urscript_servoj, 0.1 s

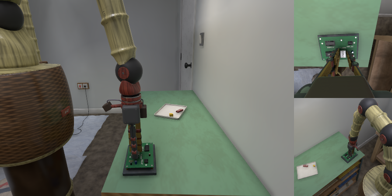R joints 14 34 42 91 -1 12 -18, 507 -116 54, 0 0 -100, 8 -100 0, 26. Torso joints 419. Base. Camera 606 -607 405, -10 95 -31, 100 9 -4
servoj([0.2395, 0.5931, 0.7370, 1.5888, -0.0127, 0.2131, -0.3094])
rq_move(205)
set_torso([0.419])
set_base([0.000, 0.000, 0.0000])

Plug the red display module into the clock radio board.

servoj([0.2332, 0.5620, 0.7312, 1.6093, -0.0114, 0.2295, -0.3041])
